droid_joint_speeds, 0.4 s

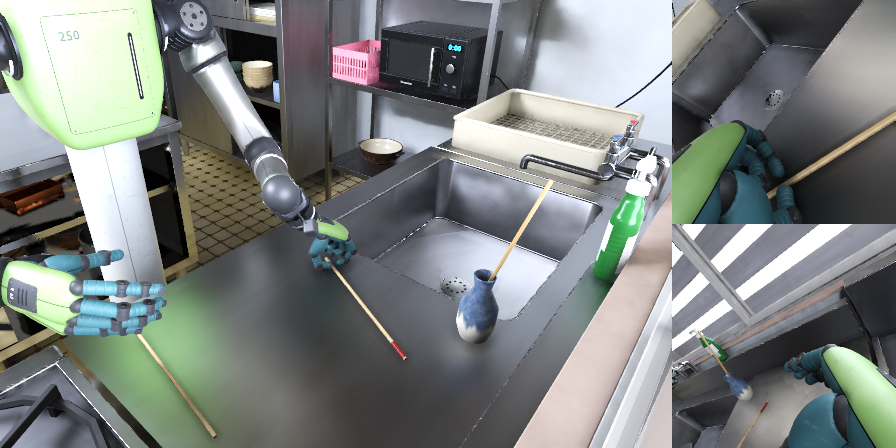R joints 22 22 6 94 80 -67 28, 599 -201 1044, 3 96 -29, 100 -3 1, 96, tips 15 -12 123, 21 106 124, 4 106 125, -13 107 122, -28 104 102. L joints 24 16 -33 92 -11 -108 94, 528 231 796, 1 -1 -100, -33 -94 1, 1, tips 18 -36 104, 18 -61 105, 7 -44 69, -10 -41 62, -21 -40 56. Camera 1131 -377 1418, -60 61 -51, 71 70 1

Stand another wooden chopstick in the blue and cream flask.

[0.00, 0.00, 0.00, 0.00, 0.00, 0.00, 0.00, 0.00, 0.000, 0.000, 0.000, 0.000, 0.000, 0.000, 0.000, 0.000, 0.000, 0.000, 0.000, 0.000, 0.000, 0.000, 0.000, 0.41, -0.28, -0.02, -0.67, -0.05, 0.17, -0.04, 0.92, -0.003, 0.012, 0.005, -0.002, -0.007, 0.006, -0.002, 0.000, 0.013, 0.000, 0.001, 0.013, -0.002, 0.002, 0.011]
